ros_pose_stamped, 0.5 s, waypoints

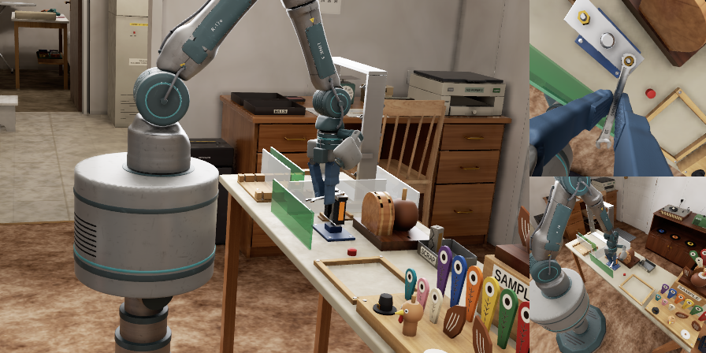R 413 -205 119, -1 -8 -100, 8 -99 8, 9. Base. Camera -860 -1468 658, 62 74 -26, 78 -63 7
pose: {position: {x: 0.4132, y: -0.2045, z: 0.1186}, orientation: {x: 0.998, y: 0.039, z: -0.005, w: 0.040}}
gripper: {position: 0.0092}
base: {forward: 0.0000, left: 0.0000, turn_left: 0.000}

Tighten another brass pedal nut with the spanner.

pose: {position: {x: 0.4122, y: -0.1988, z: 0.1193}, orientation: {x: 0.999, y: 0.006, z: -0.007, w: 0.040}}
gripper: {position: 0.0004}
base: {forward: -0.0001, left: 0.0001, turn_left: 0.000}
